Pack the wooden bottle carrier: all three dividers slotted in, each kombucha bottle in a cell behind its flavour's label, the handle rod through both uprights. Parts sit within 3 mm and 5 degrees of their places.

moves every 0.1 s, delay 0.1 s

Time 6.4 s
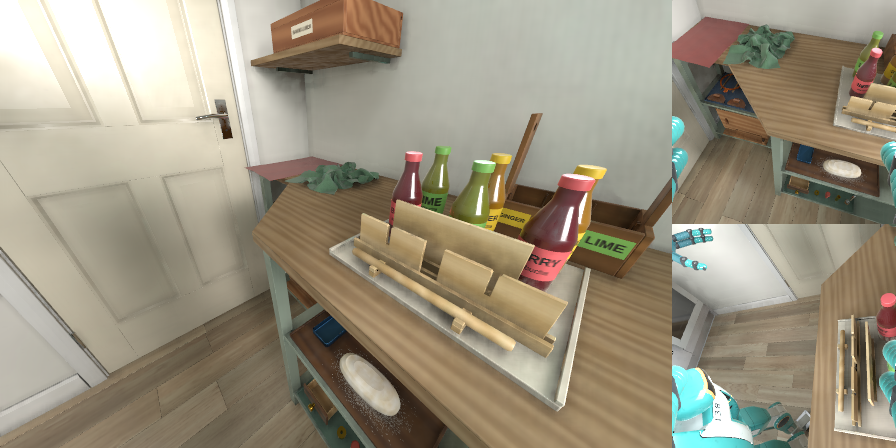C528 R566445298424561522554542572126t500425646i512574647m488574647e633467243 L428470307546555570583503444126t500575645i512426647m488426647e364490227 E500529

E484492
E456478
E422461
E396448
E386443
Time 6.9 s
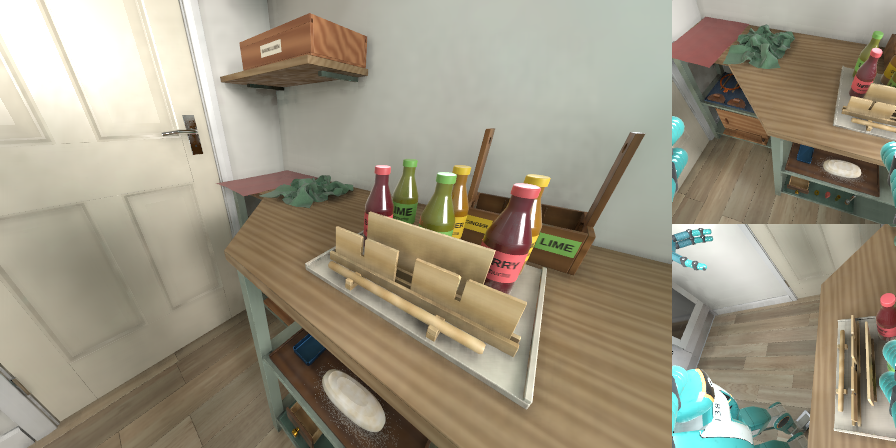C522 R550447309421561506538542582126t500425646i512574647m488574647e628469269 L413472290530555578592503462126t500575645i512426647m488426647e367492199 E488523

E395447
E422461
hold
hold
hold
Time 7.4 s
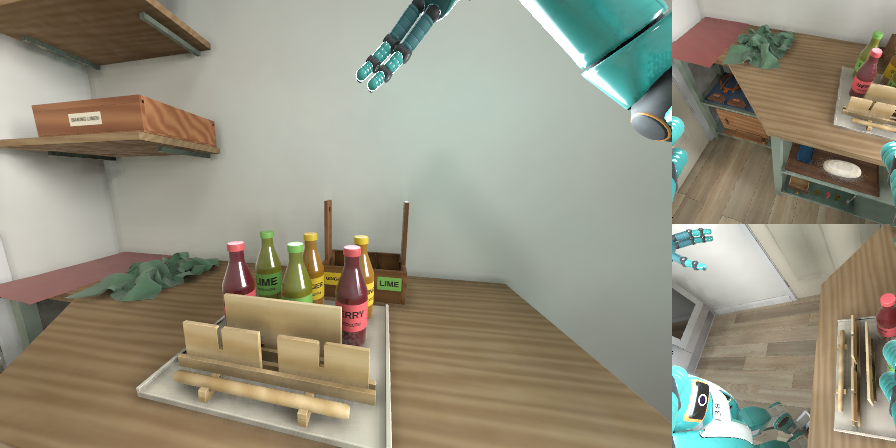C509 R511452322426561470499542591126t500425646i512574647m488574647e598474320 L396477245493555583600503506126t500575645i512426647m488426647e394497143 E462510

hold
hold
hold
hold
R499503505501504499500t500507500i500493500m500493500
R499506511501509497500t500512500i500488500m500488500
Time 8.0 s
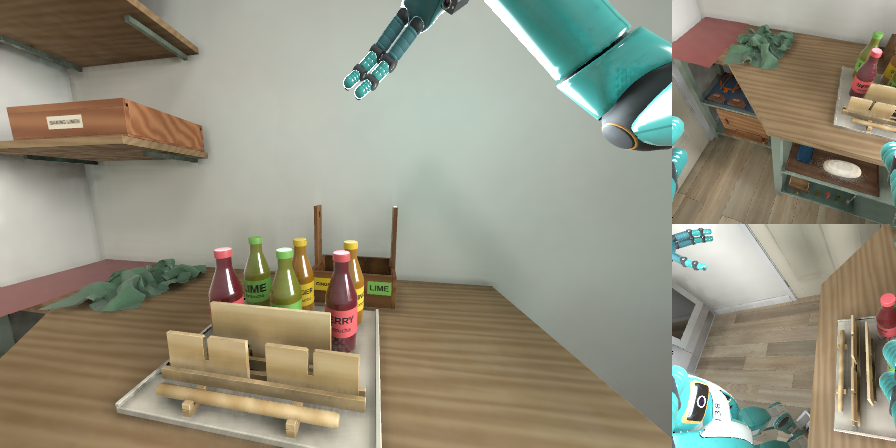C509 R509453323426561472500542591126t500426646i512572647m488572647e597474321 L395477244492555583600503507126t500575645i512426647m488426647e395497142 E461509

R499509515502513496500t500511500i500489500m500489500
R498511518502516495500t500509499i500490499m500490499
R497512520502517495500t500507500i500489500m500489500
R497512520501518495500t500506500i500489500m500489500
R497512520501518495500t500506500i500488500m500488500
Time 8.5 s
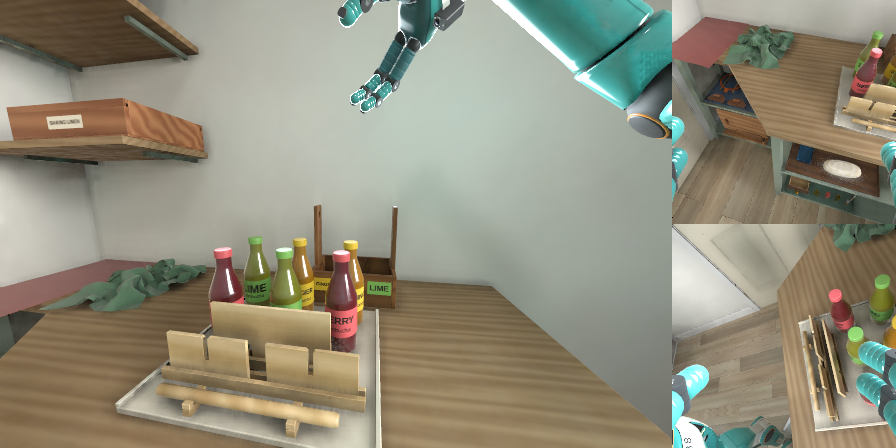C509 R508459334427568495530538587095t500442646i512554647m488554647e602470318 L395477244492555583600503507126t500575645i512426647m488426647e395497142 E461509

R497511520501518495500t500507500i500489500m500489500
R497511520501517495500t500507500i500489500m500489500
R497512520500517494500t500508500i500488500m500488500
R496512521499518494500t500508500i500488500m500488500
R496512521499518495500t500509500i500488500m500488500
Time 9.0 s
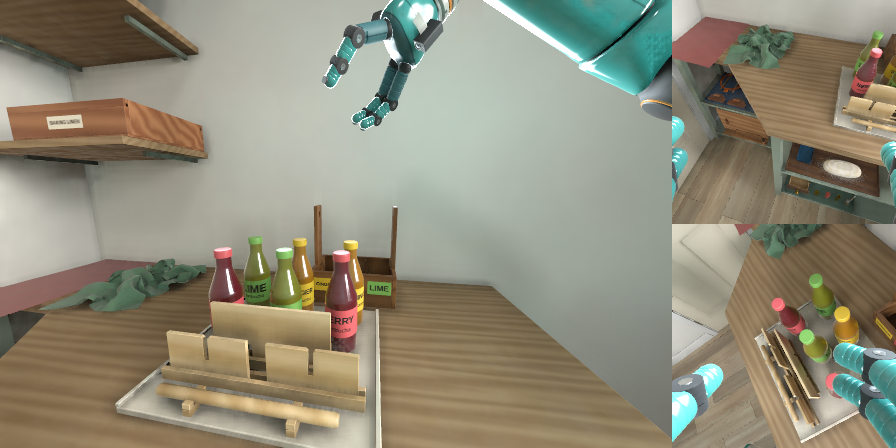C509 R507466347438576519563533570065t500453646i512536647m488536647e601465318 L395477244492555583600503507126t500575645i512426647m488426647e395497142 E461509

R496512520499517495500t500509500i500488500m500488500
R496512518499517495500t500509500i500488500m500488500
R496512517499517495500t500511500i500493500m500493500
R497512516498518495500t500512500i500494500m500494500
R497512513497518495500t500512500i500496500m500496500
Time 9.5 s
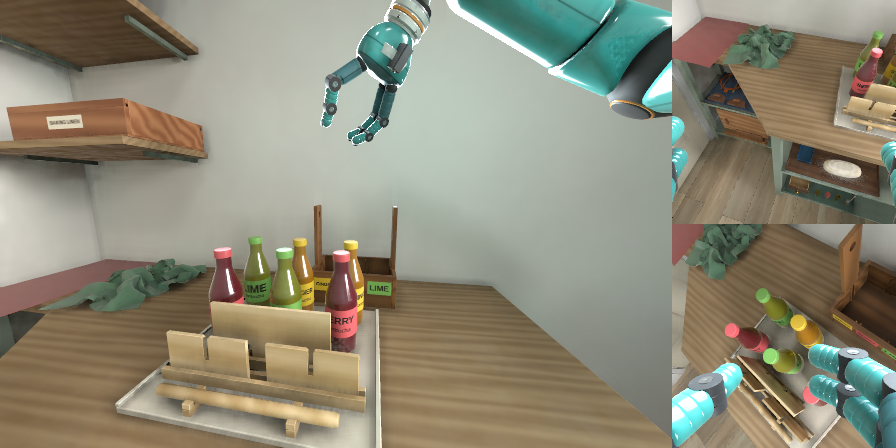C509 R505472356453582533583529548040t500467646i512523647m488523647e594465322 L395477244492555583600503507126t500575645i512426647m488426647e395497142 E461509

R497512511497517495500t500512500
R496513509497517496500t500506498i500494498m500494498
R496513508497517496500t500503500i500499500m500499500
R497513506497517497500t500505498i500496499m500496499
R497514504496518497500t500511497i500493498m500493498
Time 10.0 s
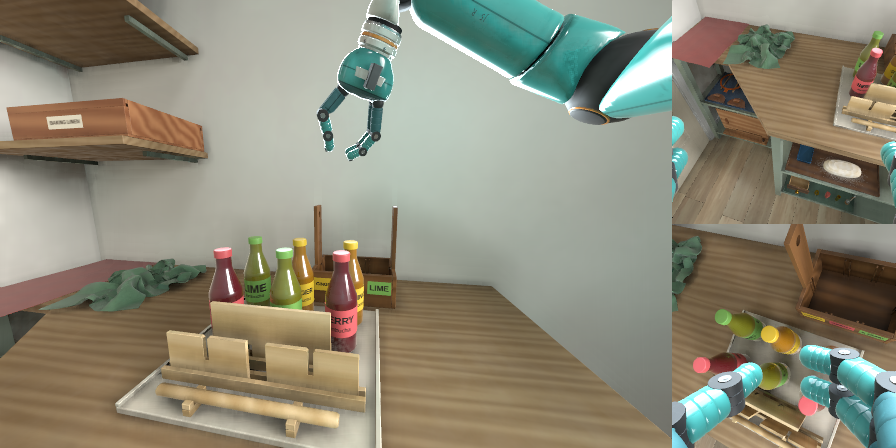C509 R504479361471587540596524517025t500477645i512519646m488519646e585465326 L395477244492555583600503507126t500575645i512426647m488426647e395497142 E461509

R498514502496518497500t500501500i500499500m500499500
R498514500496517497500t500498501i500503501m500503501e486498504
R498514498496517498500e489493502
R498513497496516498500t500498501e490493501
R499507497497510499500e493495501
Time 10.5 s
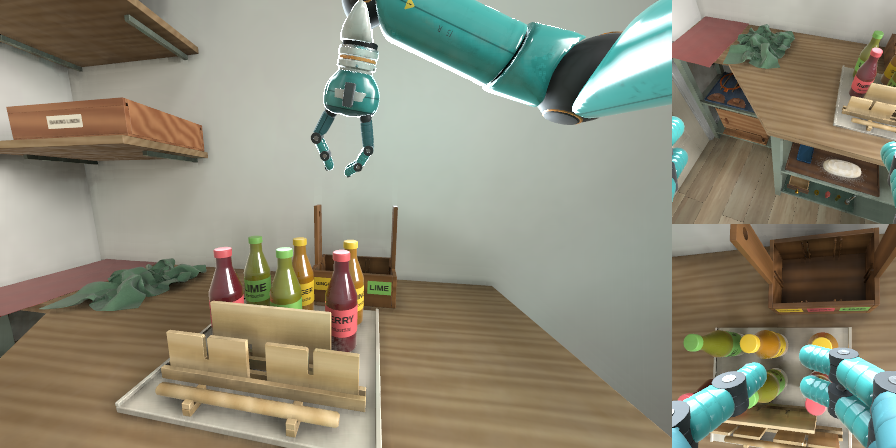C509 R503488361489591539596520481023t500479645i512519647m488519647e578464327 L395477244492555583600503507126t500575645i512426647m488426647e395497142 E461509

hold
hold
hold
R500500500
hold
hold
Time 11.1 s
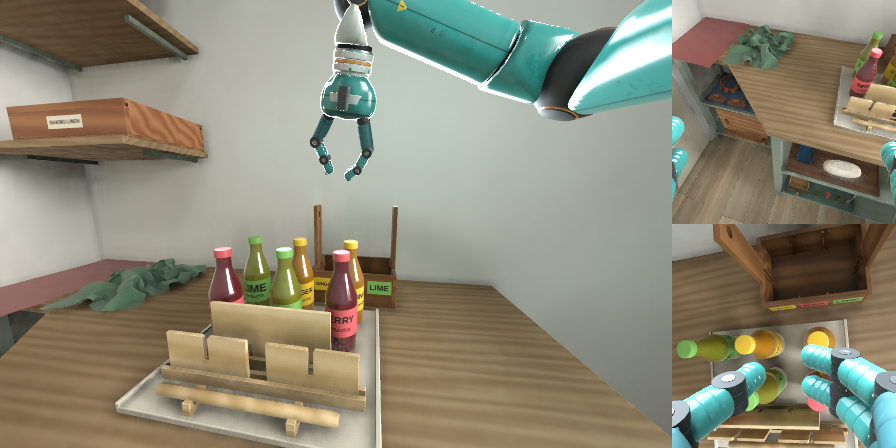C509 R503488361489592538596520480024t500479645i512519647m488519647e577463328 L395477244492555583600503507126t500575645i512426647m488426647e395497142 E461509

R500501500
R500501500
hold
hold
R499506497498508499500e495496500
R498512493496515499500e492493501
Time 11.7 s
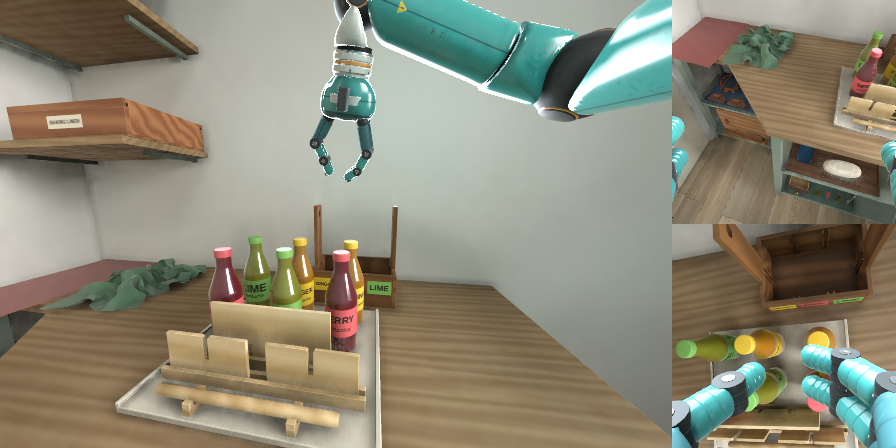C509 R503489360491592538595519475024t500479645i512519647m488519647e577463328 L395477244492555583600503507126t500575645i512426647m488426647e395497142 E461509

R498515490496517499500e492493501
R499516489495517499500e492495501
R499514487495518500500e493493500
R499516485495518500500e494494500
R499516483495517500500e495494500
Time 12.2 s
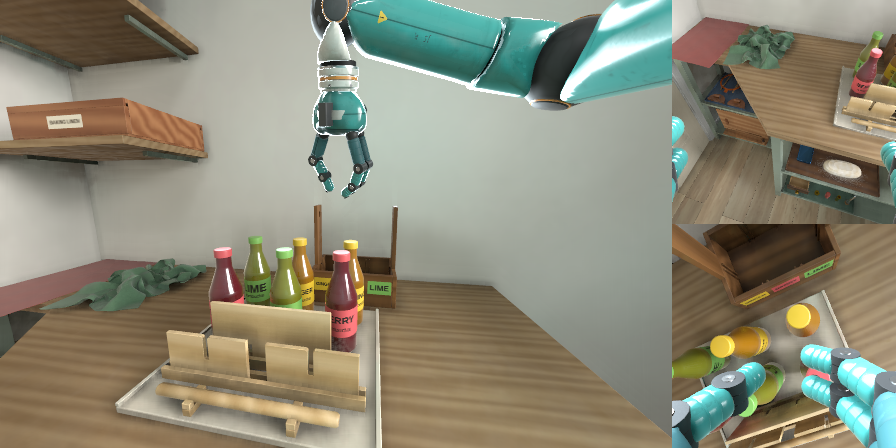C509 R503498353504595530582515444024t500479645i512519647m488519647e573459328 L395477244492555583600503507126t500575645i512426647m488426647e395497142 E461509

R499515482496517501500e496495499
R500516482496518501500e496500500
R500516482495518502500e496504501
R500517481495517502500
R499515482495517502500
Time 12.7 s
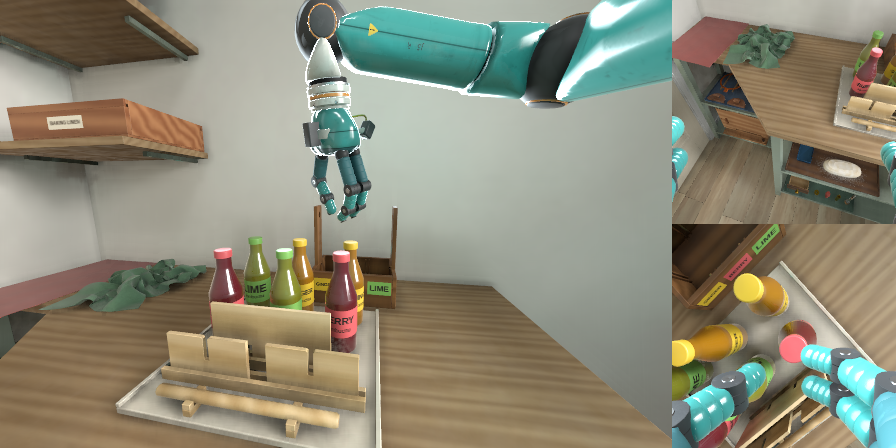C509 R503506343509598520559511420024t500479645i512519647m488519647e571460328 L395477244492556583600503507126t500575645i512426647m488426647e395497142 E461509

R499515482495517502500
R500516481496518503500
R500516481497518503500
R500516482496517503500
R500516482496517503500
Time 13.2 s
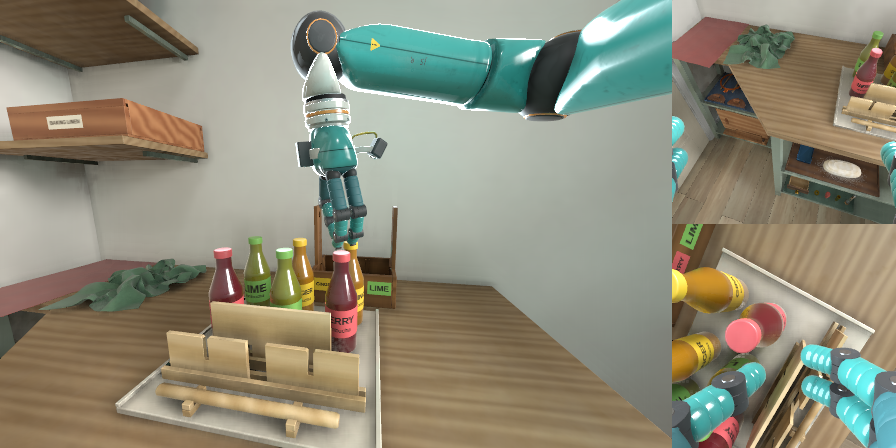C509 R502515333509599509529506404024t500479645i512519647m488519647e571464329 L395477244492555583600503507126t500575645i512426647m488426647e395497142 E461509

R501516482497518504500
R500515481497518504500
R500515481497517504500
R500516482497517504500
R501515484498516504500
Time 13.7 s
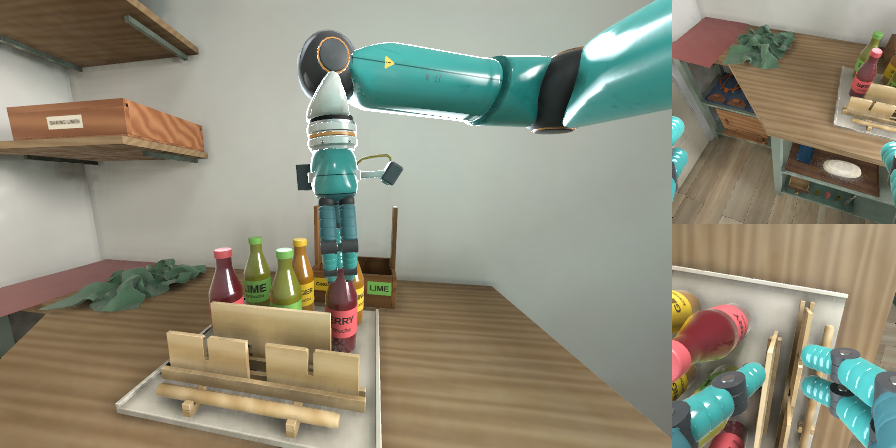C509 R502525322503600501493501400024t500479645i512519647m488519647e574468329 L395477244492555583600503507126t500575645i512426647m488426647e395497142 E461509

R501511487499512503500
R500507491499508502500
R500504495499504501500
hold
hold
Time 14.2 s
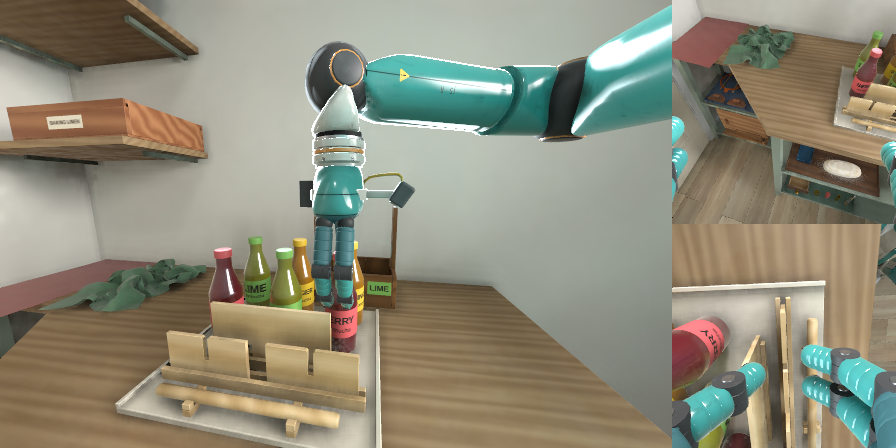C509 R502527318501600500482500402024t500479645i512519647m488519647e576470328 L395477244492555583600503507126t500575645i512426647m488426647e395497142 E461509

hold
hold
hold
R500499501
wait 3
R499511499
R499523499500501501500
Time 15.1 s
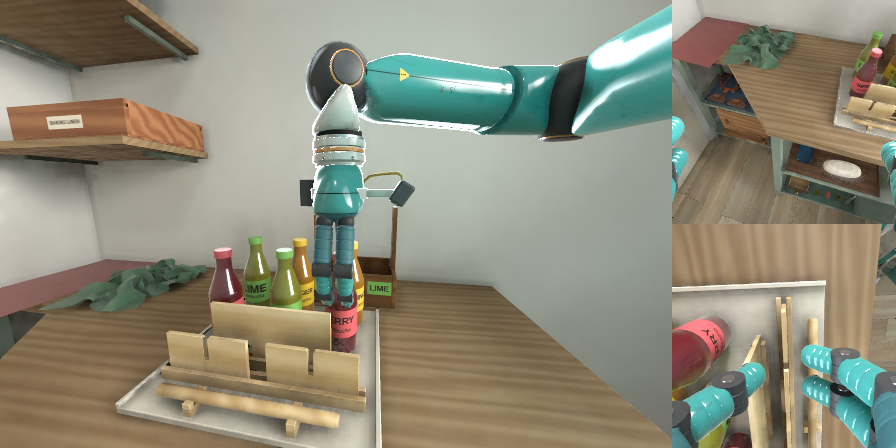C509 R502528319500600500482500402024t500479645i512519647m488519647e576471328 L395477244492555583600503507126t500575645i512426647m488426647e395497142 E461509

R499531499
R499534499e499514500
R499534499e498514500
R500530499e499513500
R500524499
